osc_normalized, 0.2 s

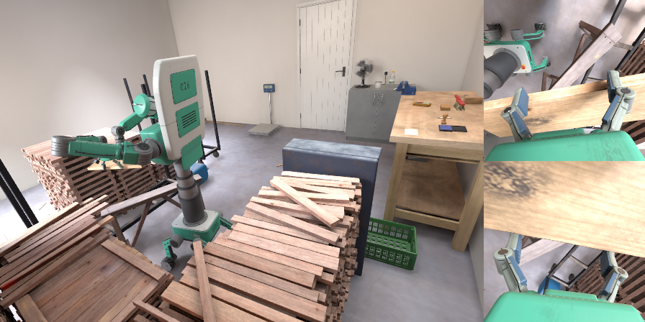R 460 45 905, -3 14 -99, 98 21 0, 116. L 431 183 905, 3 -14 -99, 98 21 0, 116. Base. Camera -978 1234 1568, 35 -83 -43, -93 -34 -11

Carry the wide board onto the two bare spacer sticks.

[0.000, 0.003, 0.000, 0.000, 0.000, 0.000, -1.00, 0.000, 0.003, -0.001, 0.000, 0.000, 0.000, -1.00, 0.001, 0.121, 0.103]
